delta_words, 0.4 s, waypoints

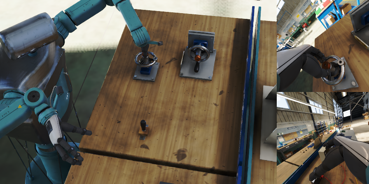R -243 1067 723, 84 49 -21, -14 -18 -97, 96, tips 15 -12 123, 21 106 124, 4 106 125. L -61 1372 1460, 1 100 0, 7 0 -100, 34, tips 15 -23 124, 24 -71 126, 7 -71 125. Base. Camera 1507, -5 75 66, 100 7 0

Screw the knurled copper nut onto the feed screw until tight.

R right 0 tipaway 0 L down 1 tipaway 0 close 10t500499500i500510500m500508500 B500500500
